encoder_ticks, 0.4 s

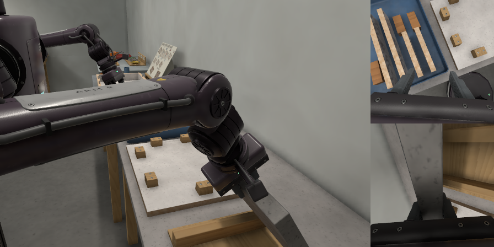R joints 109 85 -110 112 -51 2 22, 538 -336 170, 54 29 -79, -83 0 -56, 30. L joints 106 111 -95 131 -73 4 -94, 383 382 170, 42 -20 -88, -42 -91 0, 69. Torso joints 762. Base. Camera 259 -733 490, 31 88 -37, 95 -33 2
3292,3018,800,3321,1467,2073,2303,30,3250,3313,965,3535,1221,2095,984,69,762,0,0,2048

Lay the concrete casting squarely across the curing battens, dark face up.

3294,3045,813,3321,1478,2075,2275,0,3249,3320,964,3535,1223,2096,978,69,763,0,0,2048
